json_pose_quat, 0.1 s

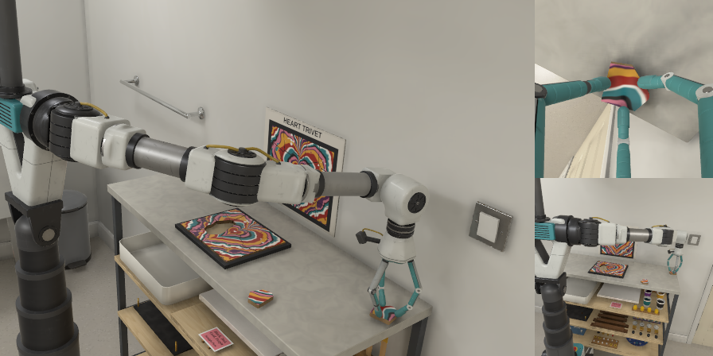R 479 -767 25, 0 0 -100, 99 -14 0, 37, tips 0 -25 199, 22 13 199, -22 12 199. Base. Camera -524 -1295 792, 68 63 -38, 70 -71 6
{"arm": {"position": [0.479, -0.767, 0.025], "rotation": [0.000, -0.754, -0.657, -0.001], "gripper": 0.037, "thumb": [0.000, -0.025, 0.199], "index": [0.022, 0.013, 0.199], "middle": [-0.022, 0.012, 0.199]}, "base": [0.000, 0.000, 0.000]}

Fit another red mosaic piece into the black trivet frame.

{"arm": {"position": [0.478, -0.766, 0.041], "gripper": 0.023, "thumb": [0.000, -0.015, 0.197], "index": [0.009, 0.005, 0.195], "middle": [-0.008, 0.004, 0.195]}}
